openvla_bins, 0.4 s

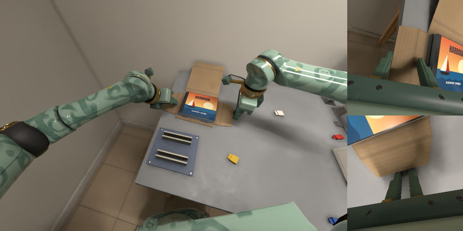R 252 -4 521, 1 60 80, 38 -74 55, 16. L -19 -58 564, 43 11 89, 90 4 -44, 50. Base. Head -9 53. Camera 428, 0 -60 -80

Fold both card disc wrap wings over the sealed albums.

127 128 128 128 128 128 37 128 129 128 128 128 128 112 128 128 128 128 128
